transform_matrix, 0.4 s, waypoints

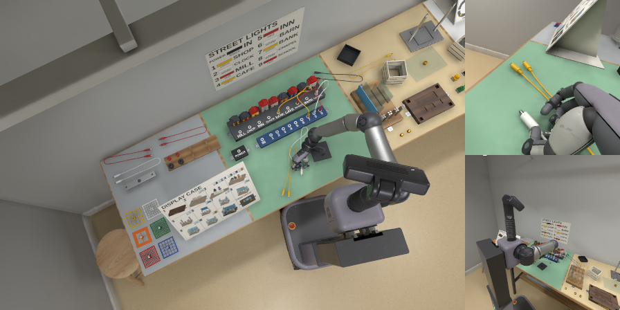R 301 83 14, -58 -6 -81, -9 100 0, 11, tips 14 23 90, 14 56 91, 6 37 62, -8 34 56. Base. Camera -34 352 1687, 28 3 -96, -21 -97 -9
matrix: -0.806 -0.095 -0.585 0.301 -0.077 0.995 -0.056 0.083 0.587 0.000 -0.809 0.014; gripper: 0.011; thumb: 0.014 0.023 0.090; index: 0.014 0.056 0.091; middle: 0.006 0.037 0.062; ring: -0.008 0.034 0.056
base: 0.000 0.000 0.000

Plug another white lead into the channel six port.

matrix: -0.806 -0.096 -0.584 0.291 -0.078 0.995 -0.056 0.082 0.586 0.000 -0.810 -0.002; index: 0.014 0.056 0.092
